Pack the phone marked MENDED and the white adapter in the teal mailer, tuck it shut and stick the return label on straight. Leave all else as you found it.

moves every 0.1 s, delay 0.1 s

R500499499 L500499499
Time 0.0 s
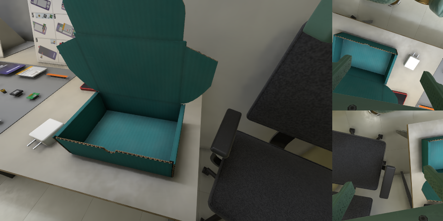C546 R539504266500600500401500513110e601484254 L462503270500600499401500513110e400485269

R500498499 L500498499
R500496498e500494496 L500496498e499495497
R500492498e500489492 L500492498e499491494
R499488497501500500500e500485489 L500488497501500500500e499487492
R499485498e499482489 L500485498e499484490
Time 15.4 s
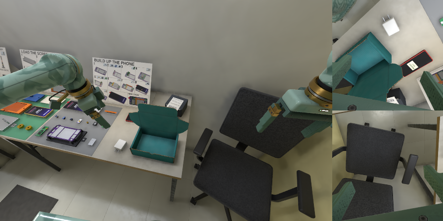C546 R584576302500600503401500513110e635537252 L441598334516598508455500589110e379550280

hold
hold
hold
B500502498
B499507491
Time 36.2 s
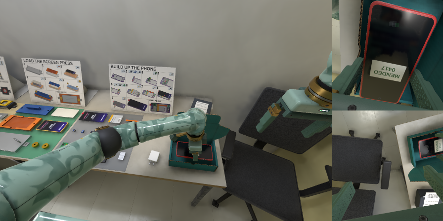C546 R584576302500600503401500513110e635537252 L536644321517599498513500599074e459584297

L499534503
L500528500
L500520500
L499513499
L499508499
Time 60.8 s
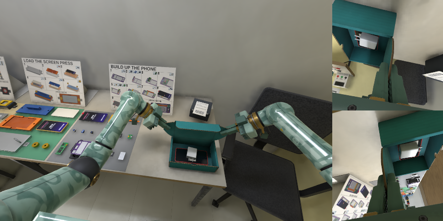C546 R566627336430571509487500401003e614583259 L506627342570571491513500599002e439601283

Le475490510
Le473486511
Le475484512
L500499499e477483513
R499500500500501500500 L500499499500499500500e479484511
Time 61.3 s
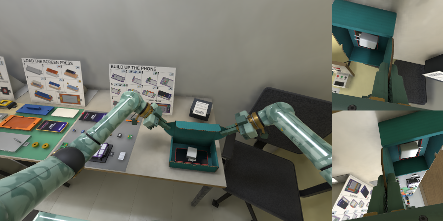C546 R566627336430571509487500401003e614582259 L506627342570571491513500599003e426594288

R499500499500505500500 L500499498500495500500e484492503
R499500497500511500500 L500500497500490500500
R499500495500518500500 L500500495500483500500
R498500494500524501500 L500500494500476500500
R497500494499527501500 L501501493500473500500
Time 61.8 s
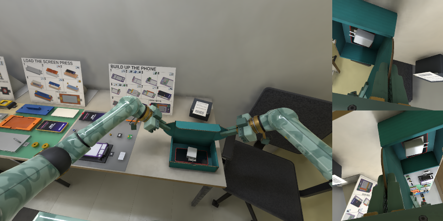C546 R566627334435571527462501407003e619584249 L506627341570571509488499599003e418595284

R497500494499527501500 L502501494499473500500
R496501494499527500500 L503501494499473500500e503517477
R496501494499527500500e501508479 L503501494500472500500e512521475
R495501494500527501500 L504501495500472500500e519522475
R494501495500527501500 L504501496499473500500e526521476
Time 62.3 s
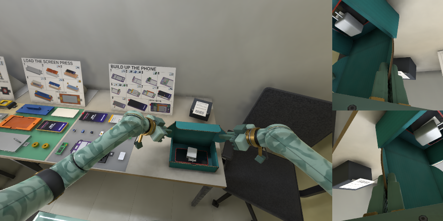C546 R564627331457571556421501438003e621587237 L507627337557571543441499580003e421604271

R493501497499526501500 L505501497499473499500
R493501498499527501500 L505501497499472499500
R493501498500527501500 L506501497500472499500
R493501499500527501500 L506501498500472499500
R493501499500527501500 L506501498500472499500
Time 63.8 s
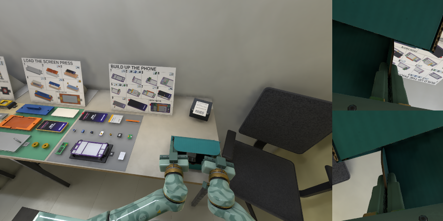C546 R557634321521512597403492522003e589611213 L511635326504512599400507504003e443616244

L499502498504500499519
hold
R500502499
hold
hold
L500500500
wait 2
L499499493
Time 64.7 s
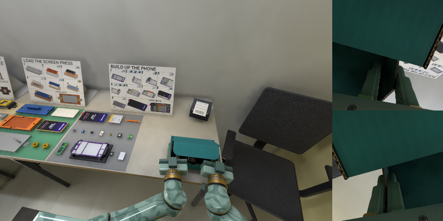C546 R557635320521508597403492522003e589611213 L511636325505509599400508504022e443616244

L499498483
L497497472499501501500
L494495467497503502497
L485490479491512505500e457496495
L478486495485521508497e436489515
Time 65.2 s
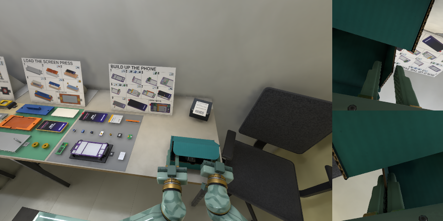C546 R557635321521508597403492522003e589611213 L509634313509514599401506508019e433615237

L475483504482525509500e430481528
L476481506482527510497e435473537
L485480508482527511500e446467549
L494480513483528512497e461462561
L509478523485529513500e481459572
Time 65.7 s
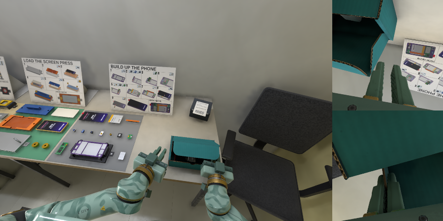C546 R557635320521508597403492522003e589611213 L498625315545548576414499552009e402601259

L521478530487529513497e501457578
L530479531487529513500
L535483527488529513497
L548491516491528511500
L557502504495525508500
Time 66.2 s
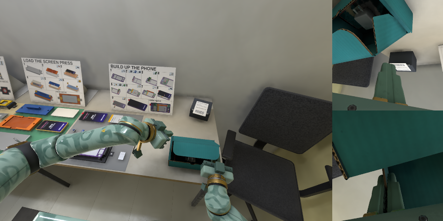C546 R557635320521508597403492522003e589611212 L512616329559573534452498588000e413581294

L554511494497520505500
L543514488498515504500
L524513487499508502500
L507511489
L499506494
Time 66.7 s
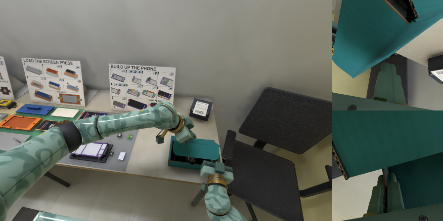C546 R557635320521508597403492522003e588611212 L533622325560579513478500598000e430582300

R500501500499500500519 L499502498
hold
hold
hold
hold
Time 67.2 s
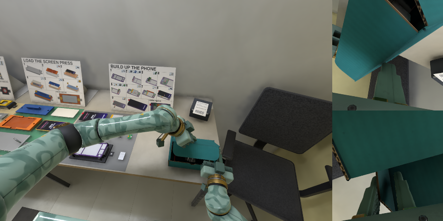C546 R557635320521509597403492522022e589611212 L533623324560579513478500598000e429582300

hold
R498499493
R497498484
R495497472
R495496466499499499497
R507494472490492498500
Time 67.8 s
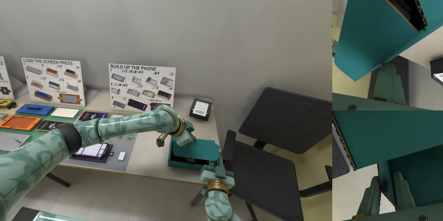C546 R555634312521510597403492522022e590609204 L533623324560579513478500598000e430582300

R520491482481484497497e560466491
R523488488478479497500e575453506
R519485490477478497497e573445519 L500501500
R505477491477477496500 L499504498
R490471491478477495497 L499507497
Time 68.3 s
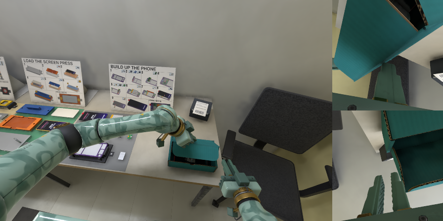C546 R564629303492543590400500491013e624585209 L533623324560579513478500598000e429582299

R475475492481479495500 L499508497
R464485495484482496497 L499508498
R451499499488486497500 L499507499
R443511502492489498497 L500506499
R449516505495492498500e463539529 L500505499
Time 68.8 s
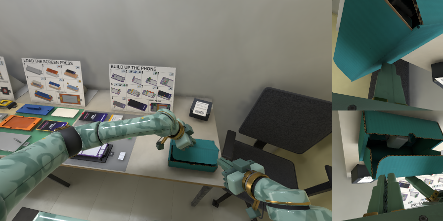C546 R546622300471567568408500460000e621590226 L533627323560579513478500598000e429584298

R462516506496495499500 L500504500
R480515508498497499500 L500503500
R494513509
R501513510
R502514510 L499502499
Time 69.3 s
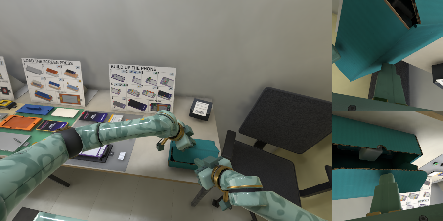C546 R532630304468571563411501454000e612597233 L533628322560579513478500598000e429584298

R502515509 L499504498
R501514508 L499505497
R501511507 L499504497
R501507506 L499502498
L500501499
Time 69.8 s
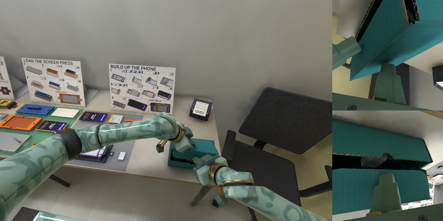C546 R533637308467571563412500453000e611598234 L532629321560579513478500598000e429585297

L500500499
hold
hold
R500502500 L499501498
R499503500500501500500 L499503497500501500500
R498505499 L498505496
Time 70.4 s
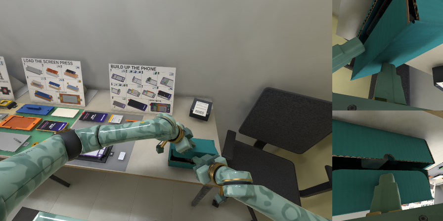C546 R533638308467571563411500454000e611598234 L532630321560579514478500598000e429586297

R497507497500501500500 L497507494
R497508496 L497510493
R498506495 L498510492
R500502493 L499511493
R503498491 L499512493
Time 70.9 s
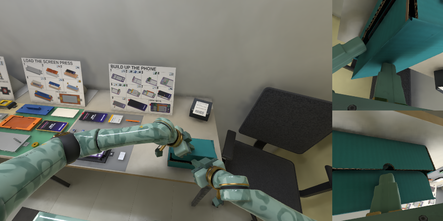C546 R532641306468571563411500455000e610600231 L531634318561578514479500598000e428588294

R508494487499500500500 L499513494
R515491483496500498500 L499512495
R526489483491500496500 L499512496
R535490486486500493500e527473507 L499511497
R532492490487500494500e522475510 L500508498
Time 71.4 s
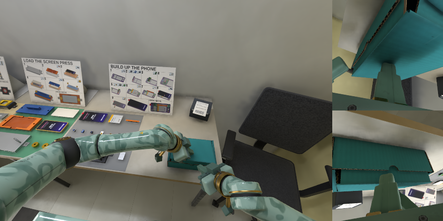C546 R541637299471577556411500455000e619591230 L531640316561578513479500598000e428591292

R522494493491500495500 L500506498
R511497496
R503499499498500499500
hold
hold
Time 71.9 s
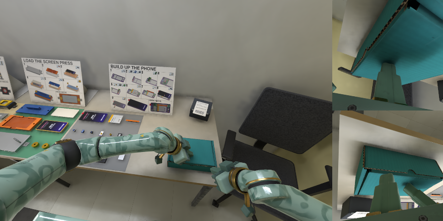C546 R549635296476585547411500455000e623587231 L531642315560579513479500598000e428591291

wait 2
L500502499
L500504499
L500506499
L500506499
L500506499
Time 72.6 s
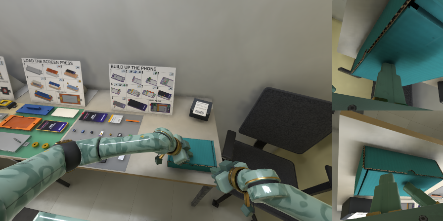C546 R549635296476585547411500455000e623587231 L531643315560579513479500598000e428592291

L500506499
L500507499
L500500500500500500500
hold
hold
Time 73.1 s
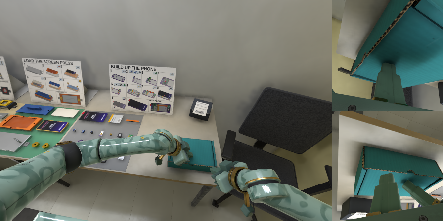C546 R549635296476585547411500455000e623587231 L531644315561578513479500598000e428592290

hold
hold
hold
L500494499500501501500
L500489499
L500491500
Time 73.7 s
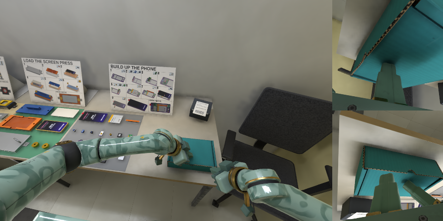C546 R549635296476585547411500455000e623587231 L531642315560579513480499598000e428591291

hold
hold
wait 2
R501499512503498495510 L500493500
R501498527507496490513 L497486501500501501519
R501497548511493482500 L483481508500508504500
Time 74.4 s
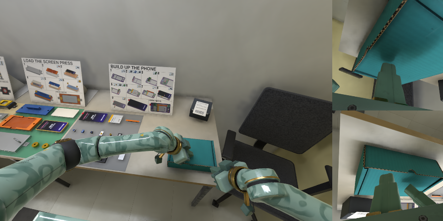C546 R549635300479585549412506453000e620589235 L531639315560579513480499598000e427590293

R502497565514491475522 L467480515499516507526
R500497574515491471500 L456485520499519508500
R499497576514491470531e463505550 L454492521499518507500
R498499575513491469500e462498551 L463495516499515505500
R497502574513492469500e459494549 L475496511499510503500
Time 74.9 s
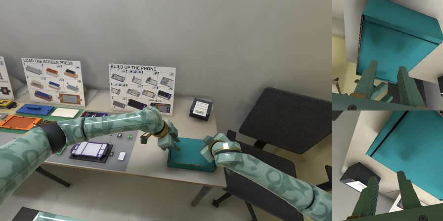C546 R549634336508573568436556447031e602594260 L512632324552585497507499600033e416576299

R496507572511493469500e453492546 L488498505499505502500
R496510567510494470500e448489541 L496499502
R496509551508496476500e455490530
R497507532505497484503e466493519
R499504515502498492500 L500500499
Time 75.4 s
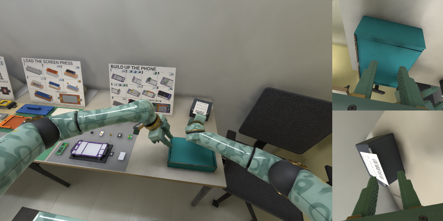C546 R547639370532550581478587455031e578589278 L508631326550586493514500599033e415574299

hold
hold
R500500499500500500503
hold
hold
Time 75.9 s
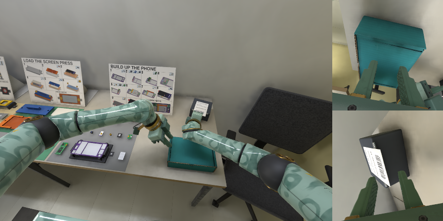C546 R547639372533547582483588456034e576588279 L507631326550586493514500599033e415574300

hold
hold
R500500499
R501501499
hold
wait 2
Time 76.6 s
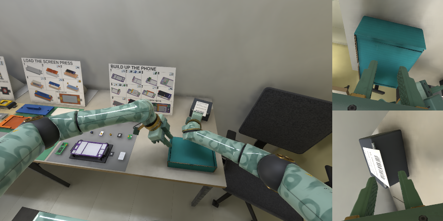C546 R547640372533547582483588456034e577588279 L507631326550586493514500599033e415574300

R502500504
R504501509
R506501515
R507500519
R507499519
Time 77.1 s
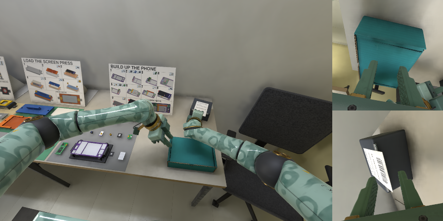C546 R550641378533547582483588456034e573586281 L507631326550586493514500599033e415574299

R507499516500499500500
R504499509
R501498503
hold
hold
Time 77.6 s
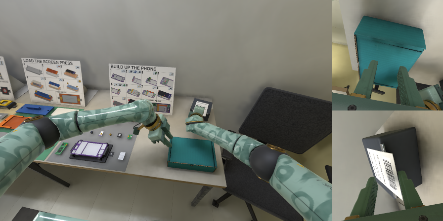C546 R552640383532547582483588456034e571584283 L507631326550586493514500599033e415574300

hold
R500500499500500500466
hold
R502498502
hold
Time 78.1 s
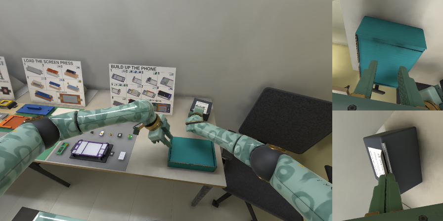C546 R551639383532547582484588456000e571584284 L508631326550586493514500599033e415575300

hold
hold
R502495501
R502485501
R502468501
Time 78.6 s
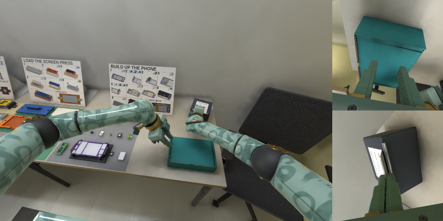C546 R551637382532548582483588455000e573584283 L507631326550586493514501599033e415574299

R501458500e520487504
R499456499499498500500
R498460497496495500500
R495475489489487500500
R492488480482478499500
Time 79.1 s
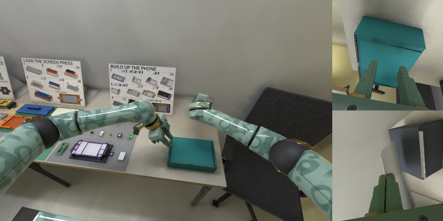C546 R550618380525554580488584447000e586577284 L507631326550586493514501599033e415574299

R492496473481472500500
R492498469483469501500e542478490
R493500465486468502500e542478486
R494501461488467504500
R494502459491466506500
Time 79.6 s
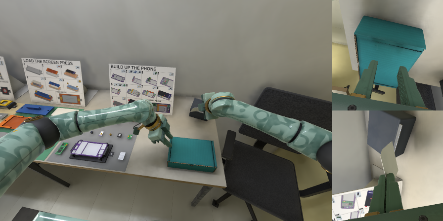C546 R546617364483575564523566428000e607567278 L507631326550586493514501599033e415575299

R494502458495466507500
R494504457498466509500
R494504457500466511500
R494504457504467512500
R493504459507469514500
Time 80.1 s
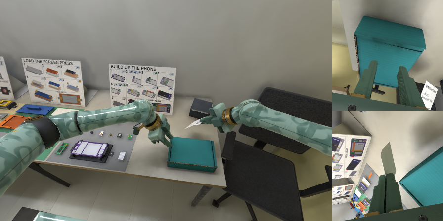C546 R543619341439570538551571450000e621564266 L507631326550586493514500599033e415574299

R492505461510471517500
R491506464512472518500
R490508469514474519500e488541478
R489509474514478520500e479545481
R493512483510487514500e479537485
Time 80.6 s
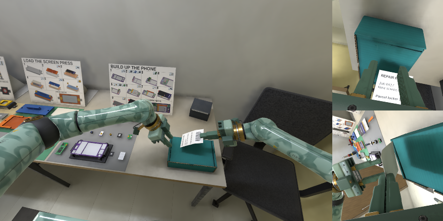C546 R538622324409539512539592492000e618582254 L507631326550586493514500599033e415574300

R497514492e485523490
R499510497e492511495
hold
hold
hold
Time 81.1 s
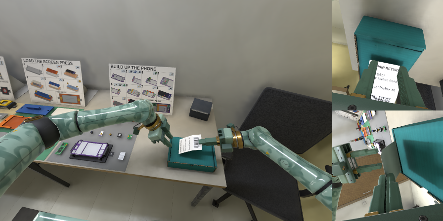C546 R538626322407534510534594496000e614589251 L507631326550586493514500599033e415574300

R501501499
R502504498e497505497
R503508498e495508495
R503511497e494508495
R502512498e493508496
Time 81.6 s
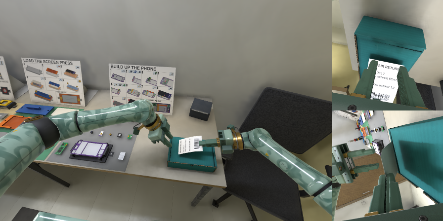C546 R539629321407534510534594496000e612591249 L507631326550586493514500599033e415574300

R500513498500500499500e492508497 L502500499
R502514499499501495500e495505498 L511503496500499500500
R505514499499500490500e501499500 L521506493500497500500
R507515499498500484500 L531512492
R507515499498500480500 L537515493
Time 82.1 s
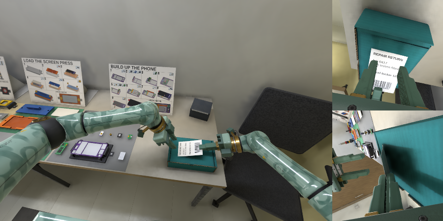C546 R541637321412547509547588495000e611592249 L516634324550586494511501599033e422577301

R505512500498500482500 L530515496
R502507500498500486500 L519514497
R501503500499500492500 L508511499
L503508500
L501509500
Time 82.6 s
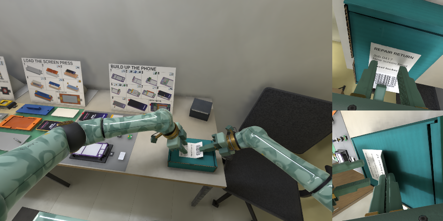C546 R542641321424565508564576493000e613589252 L525641323550586494511501599033e431581300

L502512499
R500500499 L501509499
hold
hold
R500500500500500500513
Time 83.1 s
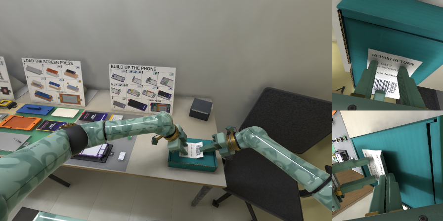C546 R542641321424564508564576493000e613589252 L526644323550586494511500599033e432583300

hold
hold
R500499500
hold
hold
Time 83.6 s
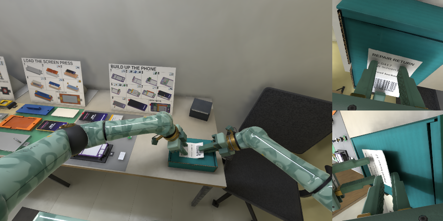C546 R542641321424564509564576493013e613589252 L526644323550586494511500599033e432583300

hold
R505498499
R511495498500500500508
R520489495
R529481492499500500540 L502502500
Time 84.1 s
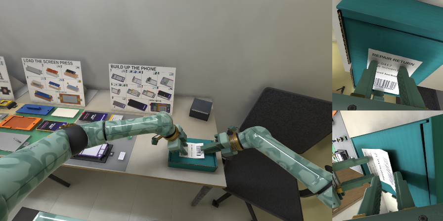C546 R547639320424565509564576493021e616587250 L526644322550586494511500599033e432583300

R538468484 L511496498
R543459478500499500525 L522492497
R536464479 L523496497
R524474485 L517505498
R510487493 L508508499500499500500
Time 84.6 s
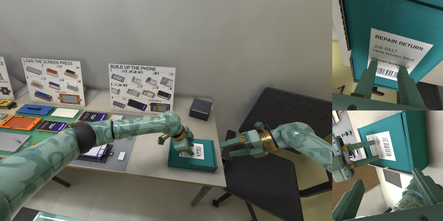C546 R565622311424565509565576493077e630573239 L534643322550587494511501599033e440583301

R502495498
L499500500
R500500500 L502497499
L517495498
L531495496
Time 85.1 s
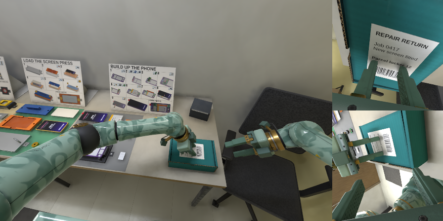C546 R566621310424565508564576493077e631573238 L538643321550586494510501599033e444583300

L525502497
L510507499
L500506500
hold
hold
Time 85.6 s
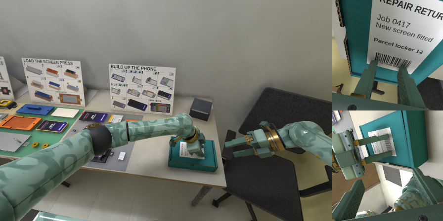C546 R566621310424565508564576493077e631573239 L545644321550586495511500599033e450583300

hold
hold
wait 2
L498493499
L494482499500500501515
L479471497
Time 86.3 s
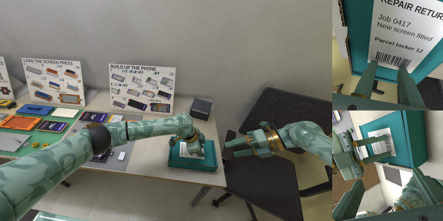C546 R566621310424565508564576493077e630573238 L544640320550587495510500599045e448582301

L462467494500500500520
L450468492
L445469492499501500516
L445471491
L448473491499500500507
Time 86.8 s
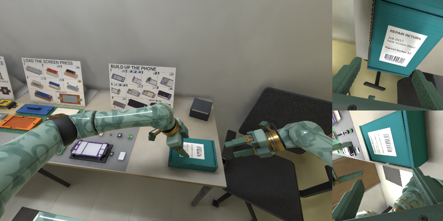C546 R566621310424565508564576493077e631573238 L519624317550586495510500599081e421574302

L459479493
L473487495
L487494497
L495497499
L499499499
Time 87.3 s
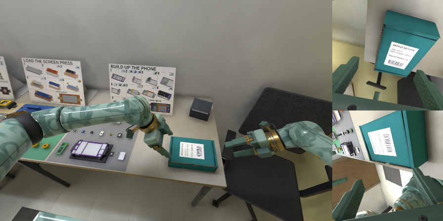C546 R566621310424565508564576493077e630573239 L506617315550586495510500599088e408569299

hold
hold
hold
hold
hold
